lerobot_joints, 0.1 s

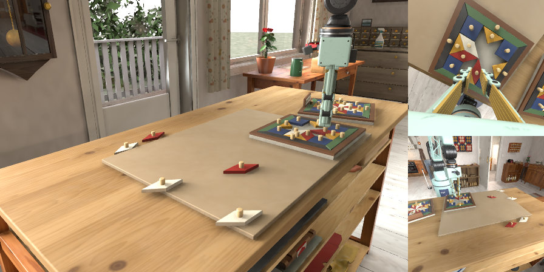R joints -21 25 138 0 17 -1, 497 177 908, 0 0 -100, 37 -93 0, 28. Torso joints 84. Camera 152 1123 1198, 63 -70 -35, -75 -67 -2
{"j1.pos": -20.8, "j2.pos": 25.1, "j3.pos": 137.6, "j4.pos": -0.2, "j5.pos": 17.1, "j6.pos": -1.0, "grip.pos": 16, "t1.pos": 84.2}

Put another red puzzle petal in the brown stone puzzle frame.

{"j1.pos": -23.9, "j2.pos": 24.2, "j3.pos": 134.7, "j4.pos": -0.2, "j5.pos": 21.1, "j6.pos": -1.8, "grip.pos": 32, "t1.pos": 84.2}
